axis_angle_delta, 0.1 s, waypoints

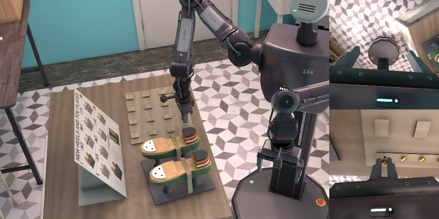R 167 -456 876, 0 0 -100, -75 -66 0, 12. L 511 34 1109, 0 0 -100, 0 -100 0, 110. Base. Camera 1447 171 2241, -64 -36 -67, -43 90 -8

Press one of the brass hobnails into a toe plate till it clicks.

right position: 5.4 0.3 7.0; rotation: 0.57 0.78 -0.25 0.3; gripper: 0.0
left position: 0.0 0.0 0.0; rotation: -0.78 -0.62 -0.03 0.1
base: 0.0 0.0 0.0
